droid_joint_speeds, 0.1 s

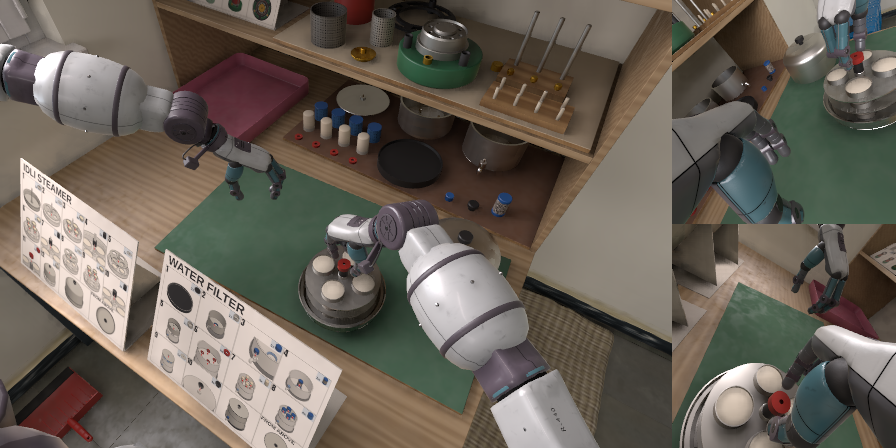R joints 89 45 -77 107 87 -56 -23, 647 -46 166, 0 0 -100, 20 98 0, 26, tips 21 26 153, 22 90 155, 9 56 90. L joints 126 63 -122 113 81 -32 10, 674 244 187, 0 0 -100, -73 68 0, 63, tips 21 -16 153, 34 -100 155, 9 -100 155. Torso joints 484. Base. Camera 201 -303 926, 53 34 -77, 58 -82 3

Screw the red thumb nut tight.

[0.11, 0.02, 0.09, 0.07, 0.08, -0.14, 0.08, 0.70, 0.000, 0.000, 0.000, 0.000, 0.000, 0.000, 0.000, -0.010, 0.015, 0.00, 0.00, 0.00, 0.00, 0.00, 0.00, 0.00, 0.47, 0.000, 0.000, 0.000, 0.000, 0.000, 0.000, 0.000, 0.000, 0.000, 0.000, 0.000, 0.000, 0.00]
